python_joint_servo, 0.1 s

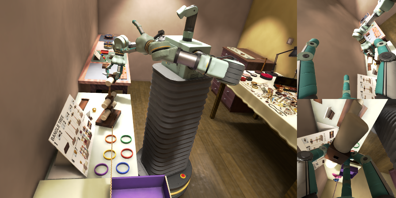R joints 69 45 -58 128 116 -115 -28, 444 -146 349, 23 27 -94, -79 61 -2, 27, tips 0 -53 146, 6 4 146, -5 4 146. L joints 120 61 -106 106 -9 55 154, 445 120 668, 1 -100 -7, -92 2 -40, 142, tips 0 82 147, 71 -41 147, -71 -41 147. Torso joints 479. Base. Camera 852 984 890, -45 -74 -49, -88 46 11
right.servo_j([1.201, 0.782, -1.013, 2.233, 2.028, -2.010, -0.496])
right.gripper.move(0.027)
right.move_thumb(0.000, -0.053, 0.146)
right.move_index(0.006, 0.004, 0.146)
right.move_middle(-0.005, 0.004, 0.146)
left.servo_j([2.101, 1.072, -1.856, 1.850, -0.163, 0.954, 2.690])
left.gripper.move(0.142)
left.move_thumb(0.000, 0.082, 0.147)
left.move_index(0.071, -0.041, 0.147)
left.move_middle(-0.071, -0.041, 0.147)
torso.move(0.479)
base.move(0.000, 0.000, 0.000)

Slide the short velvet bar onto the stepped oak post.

right.servo_j([1.185, 0.775, -1.013, 2.200, 1.998, -2.015, -0.530])
right.gripper.move(0.032)
right.move_thumb(0.000, -0.028, 0.143)
right.move_index(-0.018, -0.011, 0.126)
right.move_middle(0.020, -0.011, 0.126)
left.servo_j([2.101, 1.072, -1.856, 1.851, -0.163, 0.954, 2.690])
